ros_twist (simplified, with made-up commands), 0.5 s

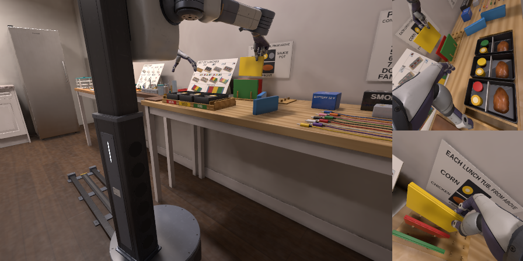R 768 -220 1109, -4 6 -100, 98 -21 -5, 0, tips 16 39 123, 24 51 125, 6 51 125, -10 42 57, -22 42 51. L 506 165 1053, -4 -3 -100, -47 88 0, 96, tips 15 24 116, 21 -118 117, 4 -118 118, -12 -118 114, -28 -115 95. Base. Camera -541 -670 1069, 77 56 -30, 58 -82 -4

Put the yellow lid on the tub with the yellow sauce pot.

right_twist: {linear: {x: -0.178, y: 0.114, z: -0.023}, angular: {x: 0.70, y: 0.65, z: -0.53}}
right_gripper: {position: 0.000}
right_thumb: {thumb_x: 0.000, thumb_y: 0.000, thumb_z: 0.000}
right_index: {index_x: 0.000, index_y: 0.000, index_z: 0.000}
right_middle: {middle_x: 0.000, middle_y: 0.000, middle_z: 0.000}
right_ring: {ring_x: 0.000, ring_y: 0.000, ring_z: 0.000}
right_little: {little_x: 0.000, little_y: 0.000, little_z: 0.000}
left_twist: {linear: {x: 0.014, y: -0.231, z: 0.070}, angular: {x: -0.06, y: 0.04, z: -0.66}}
left_gripper: {position: 0.096}
left_thumb: {thumb_x: 0.000, thumb_y: 0.000, thumb_z: 0.000}
left_index: {index_x: 0.000, index_y: 0.000, index_z: 0.000}
left_middle: {middle_x: 0.000, middle_y: 0.000, middle_z: 0.000}
left_ring: {ring_x: 0.000, ring_y: 0.000, ring_z: 0.000}
left_little: {little_x: 0.000, little_y: 0.000, little_z: 0.000}
cmd_vel: {linear: {x: 0.000, y: 0.000}, angular: {z: 0.000}}
